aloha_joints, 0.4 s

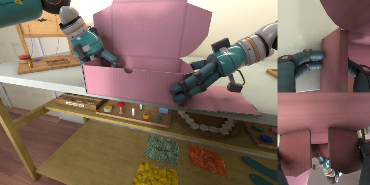R joints 74 47 -48 91 -69 52 32, 517 28 815, -7 87 -50, -100 -8 0, 126, tips 0 -93 133, 12 77 145, -12 78 143. L joints 52 63 -19 114 -120 78 -40, 557 252 799, 43 -22 -87, 2 -97 26, 7, tips 0 16 129, 12 -7 128, -12 -10 128. Torso joints 380. Base. Head 17 25. Camera 183 27 935, 86 26 -43, 29 -96 0
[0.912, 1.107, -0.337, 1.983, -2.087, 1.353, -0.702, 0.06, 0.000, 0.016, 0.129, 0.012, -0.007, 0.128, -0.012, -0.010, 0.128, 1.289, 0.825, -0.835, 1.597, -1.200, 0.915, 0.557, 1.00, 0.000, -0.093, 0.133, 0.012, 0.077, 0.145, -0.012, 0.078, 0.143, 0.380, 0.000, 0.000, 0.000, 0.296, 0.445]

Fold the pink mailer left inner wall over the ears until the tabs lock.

[0.904, 1.108, -0.326, 1.980, -2.079, 1.339, -0.707, 0.00, 0.000, -0.003, 0.116, 0.012, 0.002, 0.125, -0.012, 0.004, 0.123, 1.286, 0.826, -0.835, 1.598, -1.203, 0.911, 0.559, 1.00, 0.000, -0.082, 0.139, 0.012, 0.065, 0.149, -0.012, 0.068, 0.147, 0.380, 0.000, 0.000, 0.000, 0.294, 0.445]
